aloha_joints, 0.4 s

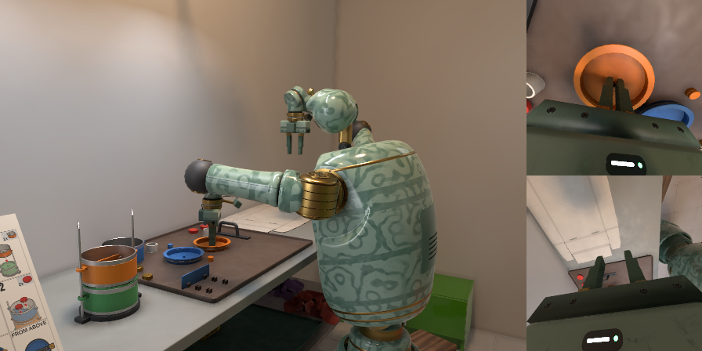R joints 150 59 -102 94 -129 153 64, 464 -355 308, -1 0 -100, -100 -1 1, 36. L joints 112 16 -105 83 -110 93 -113, 565 56 21, 1 0 -100, -49 87 0, 7. Torso joints 202. Base. Camera -320 1244 462, 50 -86 -14, -86 -50 1
[1.949, 0.273, -1.841, 1.441, -1.912, 1.615, -1.967, 0.06, 2.610, 1.027, -1.780, 1.645, -2.245, 2.675, 1.114, 0.33, 0.202, 0.000, 0.000, 0.000]

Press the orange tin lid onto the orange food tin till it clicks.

[1.961, 0.279, -1.839, 1.447, -1.907, 1.623, -1.973, 0.00, 2.610, 1.027, -1.780, 1.646, -2.245, 2.675, 1.114, 0.33, 0.202, 0.000, 0.000, 0.000]
